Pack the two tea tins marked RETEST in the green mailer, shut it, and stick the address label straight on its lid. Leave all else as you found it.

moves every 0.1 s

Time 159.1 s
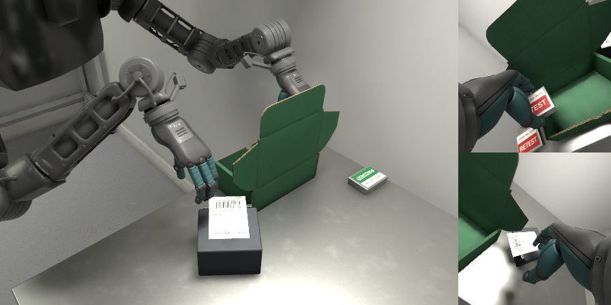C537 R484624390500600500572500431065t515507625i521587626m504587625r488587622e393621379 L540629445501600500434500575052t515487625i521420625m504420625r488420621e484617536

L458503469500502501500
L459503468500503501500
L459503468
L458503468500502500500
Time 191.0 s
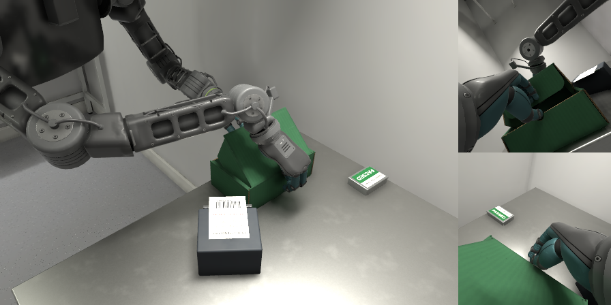C537 R537643415509596527576511436000t514544623i522552626m504551625r488551622e425598393 L511634443548565441459576550024t515471624i521433626m504432626r488434622e445640566

R497483502497499500500e501490494 L496525502501499501500
R494469504494498500500 L498529501498500498500m500500499
R487464512493499499500 L498520500497500498500m500502500
R481469521493500498500 L500507500498500498500i500503500m500502500
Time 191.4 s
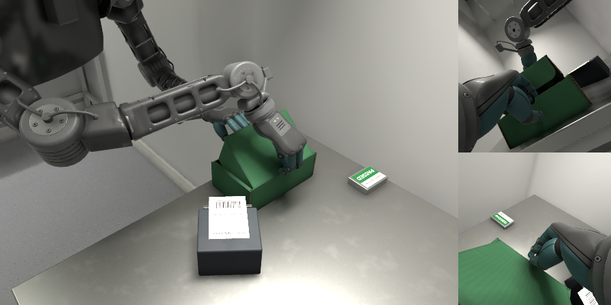C537 R533631418509598520577506436000t514543623i522552626m504551625r488551622e425594390 L509643444549563440460577549031t515475624i521426625m504431625r488430622e437643565

R480480525494501498500 L500502501i500505500m500501500r500501499
R482491522494501499500 L500501502499500499500m500501500r500502499
R486503518495501500500
R490510513497500500500t500502500 L499500501498499499500i500502500r500503499
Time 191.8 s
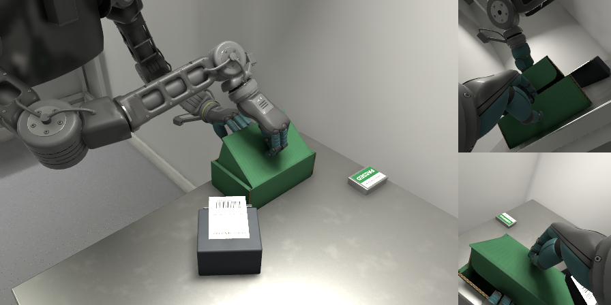C537 R527627425512599512576499435000t514544622i522552626m504551625r488551622e425594389 L509643444550562439461578548028t515475624i521431626m504434625r488430622e435644565

R493512510498500500500t501508497i499493497m500497498 L498496503494500495500
R495512506t503520490i498485493m501493496 L494492506490500492500m500497501
R496513505498500501500t505531481i497478489m501489494 L489490514492499493500i500498500m500497501
R496513505497500500500 L487489519t500499500i499500500m500499500
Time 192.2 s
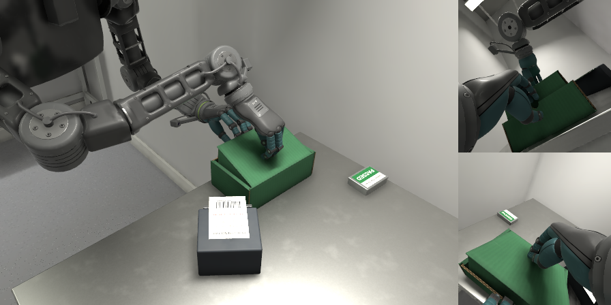C537 R525632428512599508576496435000t514550620i522549625m504552625r488551622e424596390 L506640448555550434468586539028t515475624i521432625m504432625r488432621e422646562

R497513505496500500500t505528483 L492486519503499503500i500499500m500501500r500501501
R498513504495500500500i498480490 L498485516508498508500m500501500r500502501
R500512503494501500500e503499504 L502484513512498511500t500494499i500503500m500502500
R499508502494501500500 L503485512513498512500t500499500i500501500m500501500r500502500e558475530
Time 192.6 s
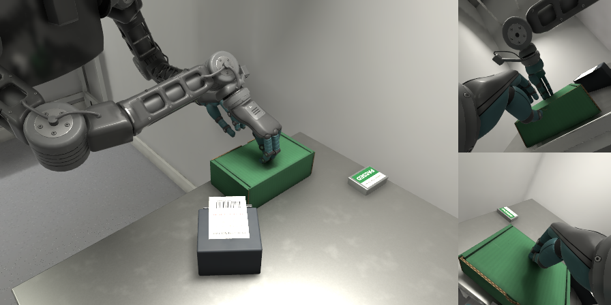C537 R524636429513599500575491435000t512550620i520549625m504552625r488551622e425597391 L506634455550564442457576548023t515472624i521434625m504433625r488434622e431641574

R498494499496500499500i498480489 L505486511514498512500t500495499i500503499m500502499e556473521
R493483495497500497500t507527484i499481490m501489495 L506488509514498512500t500502500i501500500m499500500r500502500
R485481484495500492500t505517490i500489494m500493496r500502500 L509490506514499512500t500496500i500503500m500501500
R476487475492500487500t502498499i501502500m499501499r500505500 L512493505514500512500t500499501i500502501m500503501
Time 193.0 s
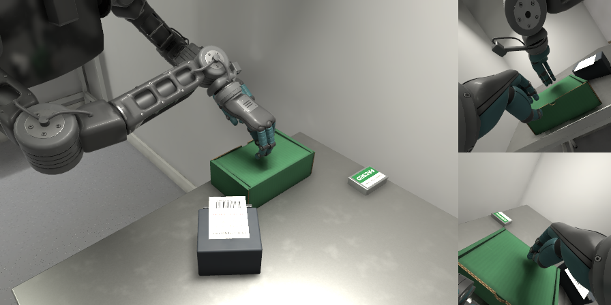C537 R520630425521598493574480436000t514552620i524545623m503552625r488552622e423595387 L509630459539582458444557560020t515470624i521436625m504434625r488436622e453631579

R472492473490500485500t500485503i500511503m499506501r500506500 L516495503515501512500t500496500i499501500m500501500
R472495475490500484500t499482504i498514504m499507502r500506500 L519497501515502513500t500501500r500501500
R477496478490500483500i500511502m500506501e471503473 L522497500514503513500t499500500i500501500m500502500
R481498481490499483500t500492501i500506500m501504500r500504500e475502479 L522497499513503512500i501500500m500501500r500501500
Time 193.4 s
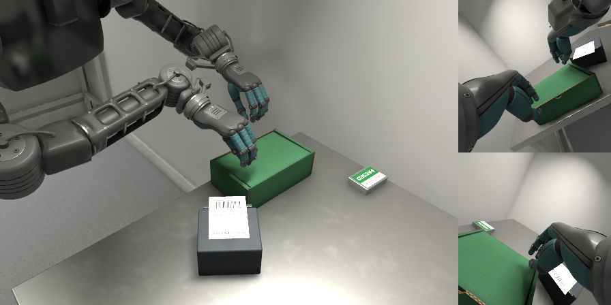C537 R510627414544588480566453441009t513535623i523559626m503559626r488558622e410598374 L516629461522595476438532571018t515469624i521437625m504436625r488437622e469622574

R485499486490499484500i499503500e480504486 L521498496512503511500t500495499i500503500m500501500
R488501489490500484500t501497501i499502500m501502500r500503500e484506491 L520498493511503510500t500499500i500501500r500501500
R491502491490500484500t501499501e488507495 L520499490510503508500t501496499i500502499m500502499
R492502492490500483500t501498501i499502500m500502500r500502500e490506496 L519498488508503506500t500502501i500500501m500502500
